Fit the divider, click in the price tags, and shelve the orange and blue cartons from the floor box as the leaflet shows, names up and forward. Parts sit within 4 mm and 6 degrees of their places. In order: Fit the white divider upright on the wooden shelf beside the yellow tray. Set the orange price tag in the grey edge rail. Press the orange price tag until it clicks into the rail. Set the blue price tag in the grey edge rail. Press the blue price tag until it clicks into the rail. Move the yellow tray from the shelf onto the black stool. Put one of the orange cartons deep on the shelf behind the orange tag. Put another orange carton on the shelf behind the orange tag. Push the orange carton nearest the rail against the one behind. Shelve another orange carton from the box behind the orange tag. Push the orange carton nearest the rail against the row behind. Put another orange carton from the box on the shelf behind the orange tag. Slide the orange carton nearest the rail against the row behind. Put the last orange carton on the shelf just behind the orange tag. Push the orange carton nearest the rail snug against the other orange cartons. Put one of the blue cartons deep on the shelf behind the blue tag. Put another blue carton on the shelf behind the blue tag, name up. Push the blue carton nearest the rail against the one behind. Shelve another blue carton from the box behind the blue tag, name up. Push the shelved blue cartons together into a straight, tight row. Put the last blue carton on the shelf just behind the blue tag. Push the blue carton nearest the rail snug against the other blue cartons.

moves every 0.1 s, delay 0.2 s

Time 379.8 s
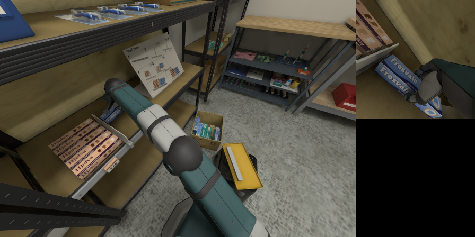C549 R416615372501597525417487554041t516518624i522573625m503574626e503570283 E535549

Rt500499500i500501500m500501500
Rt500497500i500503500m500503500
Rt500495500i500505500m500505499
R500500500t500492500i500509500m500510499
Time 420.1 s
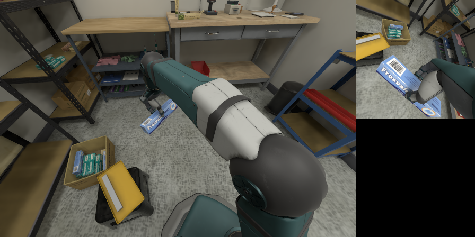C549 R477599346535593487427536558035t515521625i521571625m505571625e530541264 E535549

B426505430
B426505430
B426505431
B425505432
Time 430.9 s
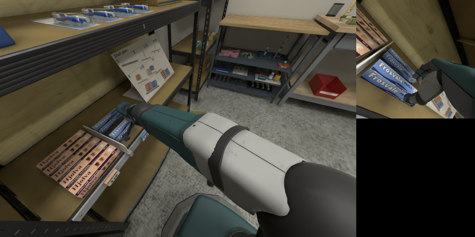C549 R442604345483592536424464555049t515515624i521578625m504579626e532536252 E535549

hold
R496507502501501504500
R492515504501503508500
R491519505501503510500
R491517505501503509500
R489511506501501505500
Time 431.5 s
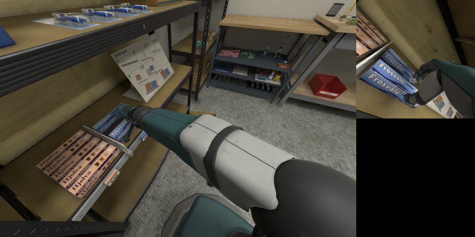C549 R439609346476589538430457557049t515515624i521578625m504579626e530537254 E535549

R487504506
R486500506500499501500
R486500507
R486500507501499500500t500502500
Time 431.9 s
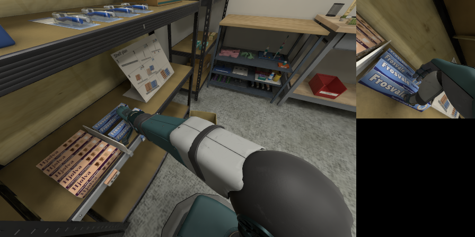C549 R434611349472588539432454557049t515514624i521578625m504579626e526540258 E535549

R485500506
R485500506500499500500
R487500506
R492499504
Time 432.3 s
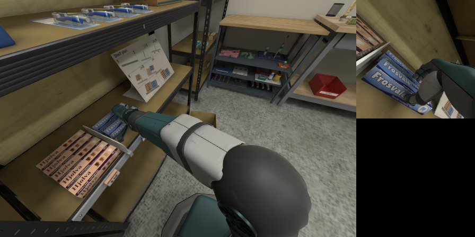C549 R428611351472588539431453556049t515515624i521578625m504579626e522543261 E535549

R497499501
hold
Rt501502500
hold
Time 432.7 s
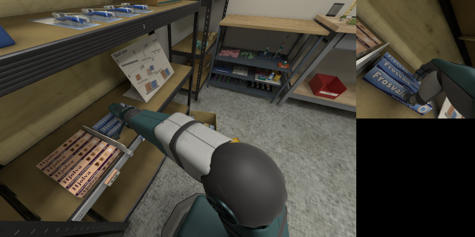C549 R425611353471588538431453556048t515515624i521578625m504579626e520544262 E535549

hold
R505500506500501500500
R508500512500502500500
R505500510t500500499
R501500504t500499500
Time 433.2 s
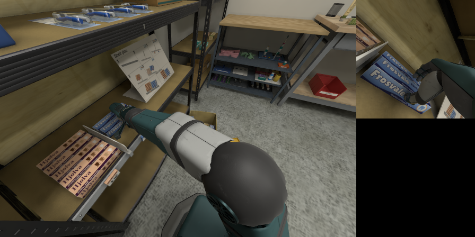C549 R427611355472588539432453557047t516516624i521578625m504579626e521544263 E535549

R498500501
R497500501
hold
Rt500501500
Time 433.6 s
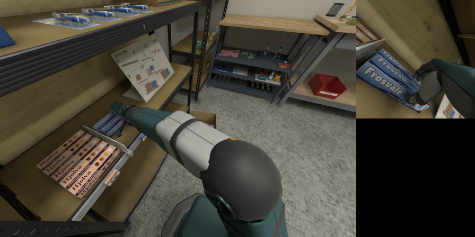C549 R426611356472588539432453557049t515515624i521578625m504579626e520545264 E535549

hold
hold
R512493495500501500500
R523487489
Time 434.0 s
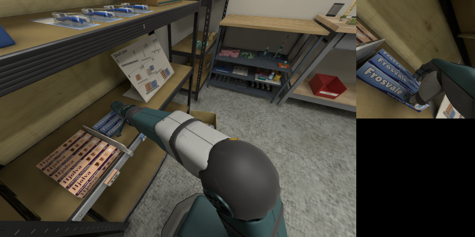C549 R427611356472588539432453557048t515515624i521578625m504579626e520545264 E535549

R527483487501502500500
R524487489
R515492493500501500500
hold
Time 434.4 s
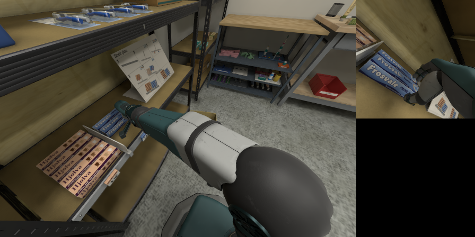C549 R437605351473587540434453558048t515515624i521578625m504579626e528539257 E535549

hold
hold
hold
B500500496
B500500490
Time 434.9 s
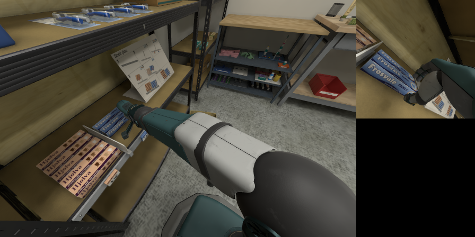C549 R438605351473588540434453558048t515515624i521578625m504579626e529538256 E535549

B500500482
B500500475
R501500501 B500500467
B500500460
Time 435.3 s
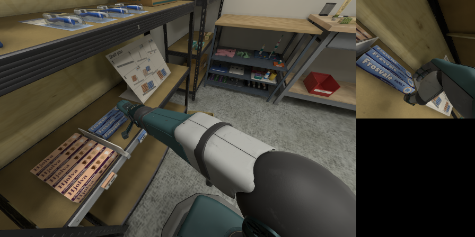C549 R438605351473588540434453558048t515515624i521578625m504579626e529538256 E535549

B500500454
B500500449
R501499500 B500500443
B500500437
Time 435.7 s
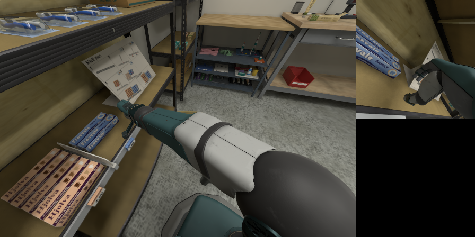C549 R438605351473588540434453558048t515515624i521578625m504579626e529538256 E535549

B500500432
B500500428
B500500425
R501500501 B500500422
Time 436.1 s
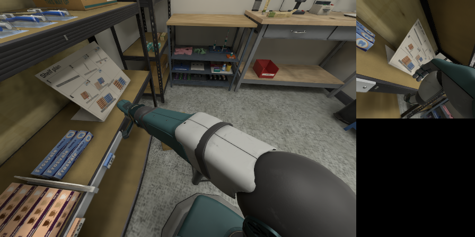C549 R438605351473588540434453558048t515515624i521578625m504579626e529538256 E535549

B500500419
B501500417
R500500500500500500500 B501500416
B500500414
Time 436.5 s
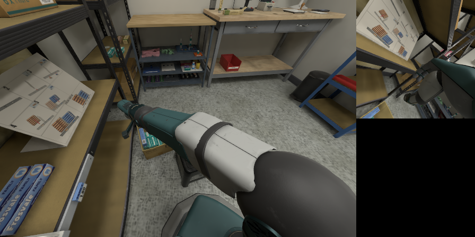C549 R438605352473588540434453558048t515515624i521578625m504579626e529538256 E535549

B500500414
B500500415
B500500417
B500500419
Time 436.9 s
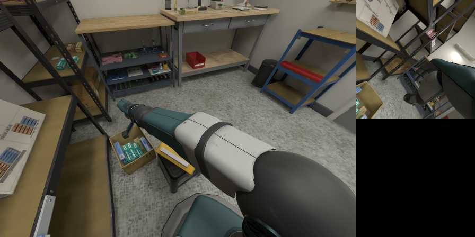C549 R438605352473588540434453558048t515515624i521578625m504579626e529538256 E535549

B500500422
B500500425
B500500429
B500500433
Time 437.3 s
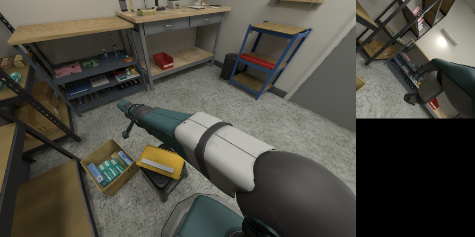C549 R438605352473588540434453558048t515515624i521578625m504579626e529538256 E535549

B500500437
B500500443
B500500449
R500500499 B500500455
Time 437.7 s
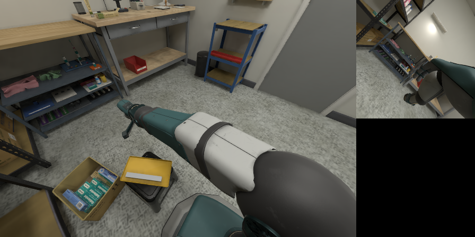C549 R438605352473588540434453558048t515515624i521578625m504579626e528538256 E535549

B500500462
B501500469
B501500476
R500500500 B500500483
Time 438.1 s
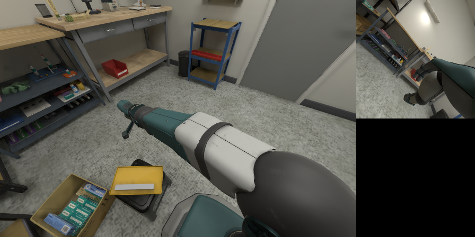C549 R438605351473588540434453558048t515515624i521578625m504579626e529538256 E535549

R499499499 B499500490
B501500497
R500500500500500500500 B505500504
B510500510
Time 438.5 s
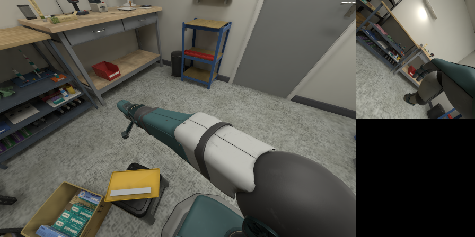C549 R438605351473588540434453558048t515515624i521578625m504579626e529538256 E535549

B516501516
B522501521
R500500500 B528501525
B533501530
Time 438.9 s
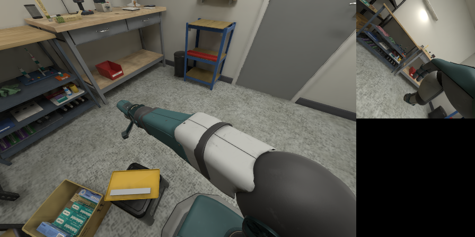C549 R438605351473588540434453558048t515515624i521578625m504579626e529538256 E535549

R499500499 B539501536
B544502541
B548502546
B552503549
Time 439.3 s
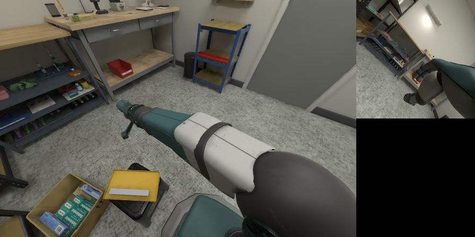C549 R437605351473588540434453558048t515515624i521578625m504579626e528538254 E535549

B557503553
B561503556
B564504559
B566504563
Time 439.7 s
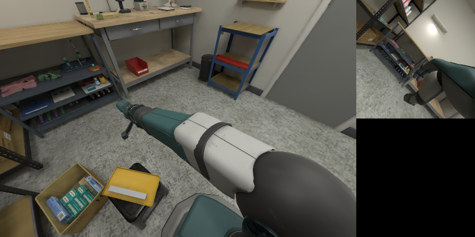C549 R437605351473588540434453558048t515515624i521578625m504579626e529538256 E535549

B569504565
B571505566
R499500499 B573505569
B574505568
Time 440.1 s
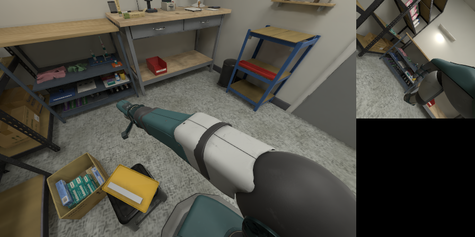C549 R437605351473588540434453558048t515515624i521578625m504579626e529538256 E535549

B575505569
B575505570
B574505569
R500500500500500500500 B573505569
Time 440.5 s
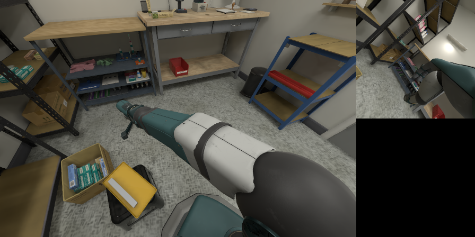C549 R437605351473588540434453558048t515515624i521578625m504579626e527538253 E535549

B572505568
B570505566
B567505563
B565505560
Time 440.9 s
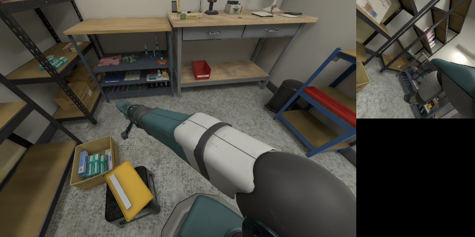C549 R437605351473588540434453558048t515515624i521578625m504579626e529538256 E535549

B562504556
B558504551
R500499500 B554503548
B550503544
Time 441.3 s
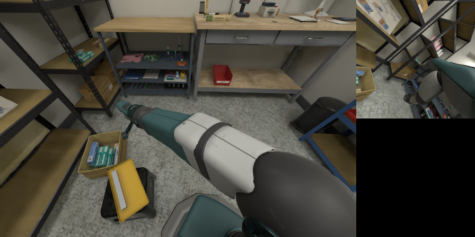C549 R437605351473588540434453558048t515515624i521578625m504579626e529538256 E535549

B545503539
B540502534
B535502527
R501500500 B530501522
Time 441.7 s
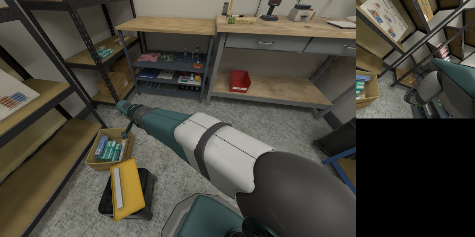C549 R437605351473588540434453558048t515515624i521578625m504579626e528538255 E535549

R500500500 B524501517
R501500501 B518501511
B512501508
B506500503
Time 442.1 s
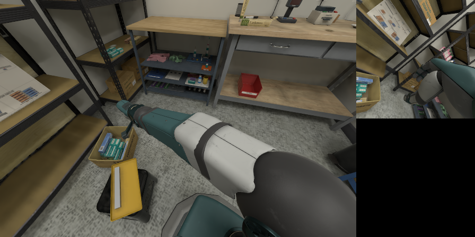C549 R437605351473588540434453558048t515515624i521578625m504579626e529538256 E535549

R500500500500500500500
hold
hold
hold
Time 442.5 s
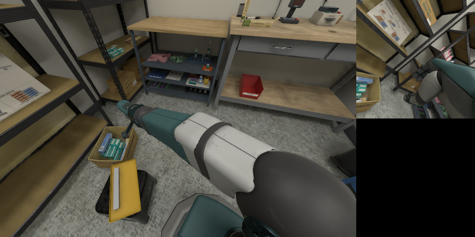C549 R438605351473588540434453558048t515515624i521578625m504579626e529538256 E535549

B501500501
B505500504
B511500509
B516500515
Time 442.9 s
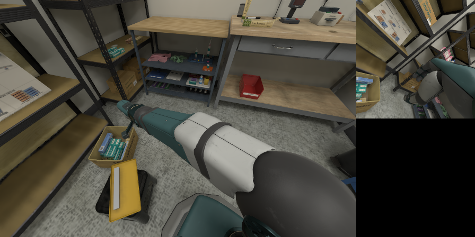C549 R438605351473588540434453558048t515515624i521578625m504579626e529538256 E535549

B522500518
B527500523
R500500500 B532501527
R499500499 B537501533
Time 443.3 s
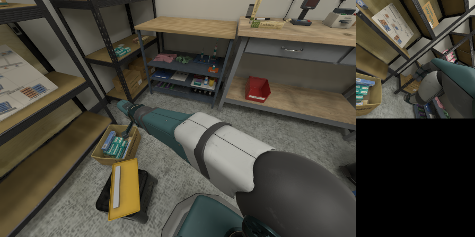C549 R438605351473588540434453558048t515515624i521578625m504579626e528538255 E535549

B542501538
B546501543
B550502549
B554502554
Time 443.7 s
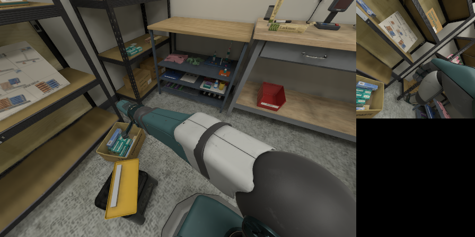C549 R437605351473588540434453558048t515515624i521578625m504579626e529538256 E535549

B558503557
B562503560
R499500499 B565503563
B567504567
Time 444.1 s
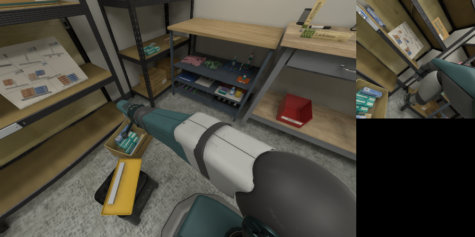C549 R437605351473588540434453558048t515515624i521578625m504579626e527538254 E535549

B569504570
B571505571
B572505572
B574505574
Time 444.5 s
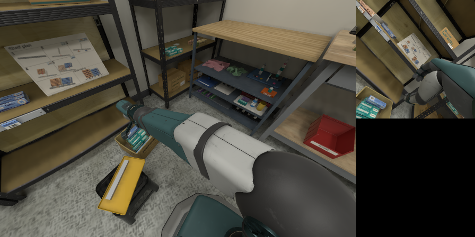C549 R437605351473588540434453558048t515515624i521578625m504579626e527538253 E535549

B574505572
B575505574
B575506574
B574506573
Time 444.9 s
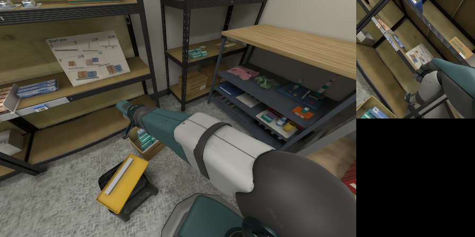C549 R437605351473588540434453558048t515515624i521578625m504579626e527538253 E535549

B573505571
B571505568
B570505568
B568505566
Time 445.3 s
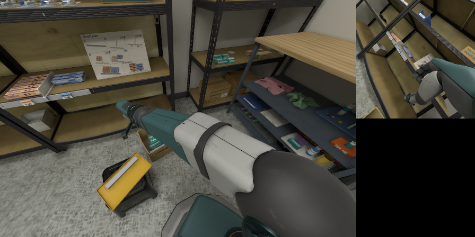C549 R437605351473588540434453558048t515515624i521578625m504579626e528538256 E535549

B565504562
B561504558
B558504556
B555503552
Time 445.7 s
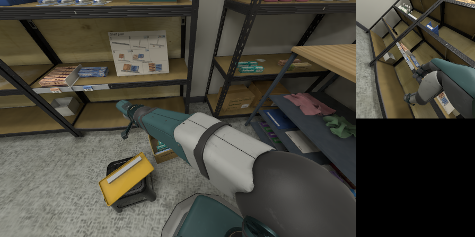C549 R437605351473588540434453558048t515515624i521578625m504579626e528538256 E535549

B551503546
B547502543
R500500500 B543502539
B538502534
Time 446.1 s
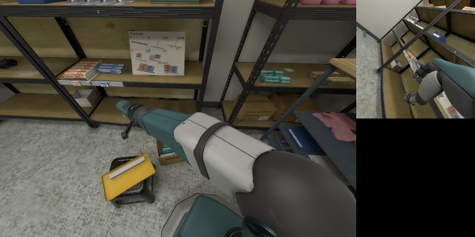C549 R437605351473588540434453558048t515515624i521578625m504579626e529538256 E535549

B533501529
B527501522
B522501518
R501499500 B517501514
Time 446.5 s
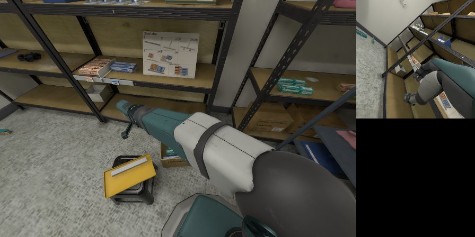C549 R437605351473588540434453558048t515515624i521578625m504579626e528538255 E535549

B512500508
B506500504
hold
hold
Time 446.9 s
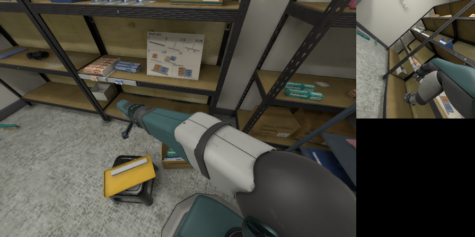C549 R438605351473588540434453558048t515515624i521578625m504579626e529538256 E535549

R507512507499502500500t500495500i500505500m500505500 B500500500
R514526516497504500500
R518536522496506499500
R521541524495507499500
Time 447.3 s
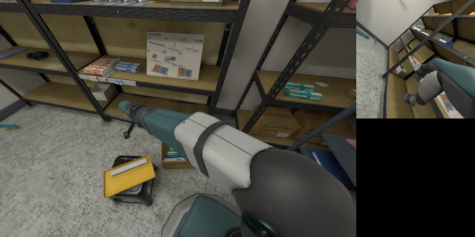C549 R440610354474588539436454561055t515512624i521582625m504582626e528539258 E535549

R523543526495508500500
R523543527495507500500
R523543527495507499500
R524544528495507499500
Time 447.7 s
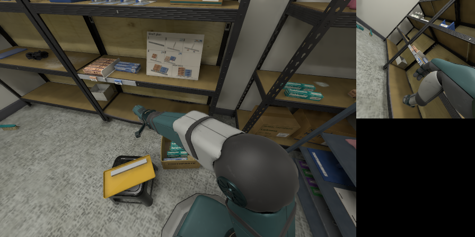C549 R449629365479591535442460571058t515511624i521583625m504584626e524545268 E535549

R525543527496508500500
R525543527496508500500
R525543526495507500500
R525543525495507500500
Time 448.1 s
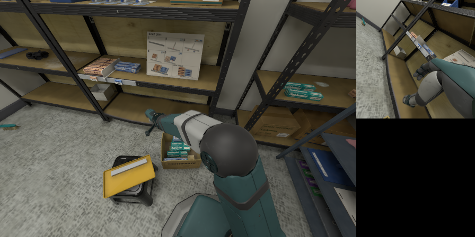C549 R461650377483594529451466581058t515511624i521583625m504584626e522553280 E535549

R526543524496508500500
R527543524496508500500
R528542524496508501500
R528542522496508500500
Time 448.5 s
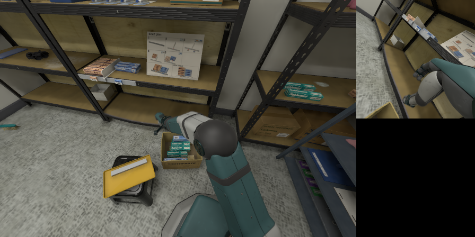C549 R470666386486596525460472587058t515511624i521583625m504584626e522565292 E535549

R529543521495507500500
R530542521496508500500
R531542521496508501500
R531542520496508501500
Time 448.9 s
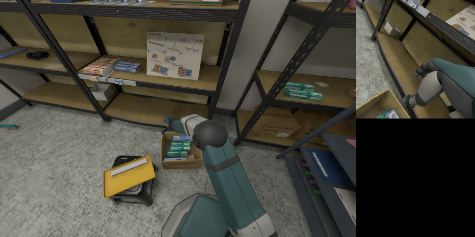C549 R482685395488597519470478593058t515511624i521583625m504584626e524578302 E535549

R532543520496508501500
R532542519496507501500
R531542519496507501500
R531542520496507501500
